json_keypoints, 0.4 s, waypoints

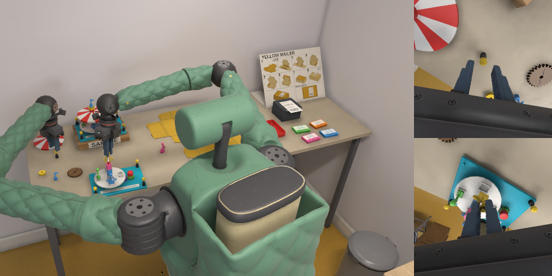R 658 117 127, -14 14 -98, 44 -88 -19, 11. L 888 277 65, 0 0 -100, -94 -35 0, 31. Camera -625 568 1155, 65 -49 -58, -56 -83 6
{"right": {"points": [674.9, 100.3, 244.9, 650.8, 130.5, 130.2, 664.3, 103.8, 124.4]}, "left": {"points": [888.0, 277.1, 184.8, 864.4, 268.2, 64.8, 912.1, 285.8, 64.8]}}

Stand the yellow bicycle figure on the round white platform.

{"right": {"points": [674.6, 103.4, 226.2, 653.3, 130.9, 110.9, 661.6, 113.2, 106.8]}, "left": {"points": [887.9, 276.7, 184.7, 864.3, 268.0, 64.7, 912.3, 285.0, 64.8]}}
